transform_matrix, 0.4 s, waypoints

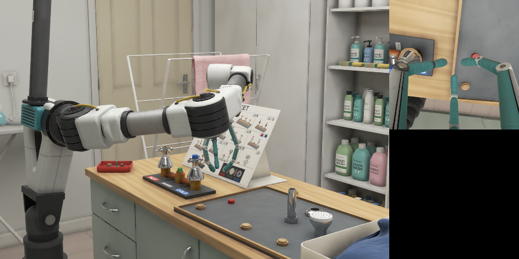R 490 -279 992, 0 1 -100, -42 -91 -1, 32, tips 0 -22 199, 20 11 199, -20 11 199. Base. Camera -575 -1606 1430, 58 79 -18, 81 -59 -1
matrix: 0.906 -0.422 -0.003 0.490 -0.422 -0.906 0.009 -0.279 -0.007 -0.007 -1.000 0.992; gripper: 0.032; thumb: 0.000 -0.022 0.199; index: 0.020 0.011 0.199; middle: -0.020 0.011 0.199
base: 0.000 0.000 0.000

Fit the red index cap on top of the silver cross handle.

matrix: 0.938 -0.347 0.004 0.490 -0.347 -0.938 0.003 -0.344 0.002 -0.005 -1.000 0.937; gripper: 0.033; thumb: 0.000 -0.023 0.200; middle: -0.019 0.012 0.199
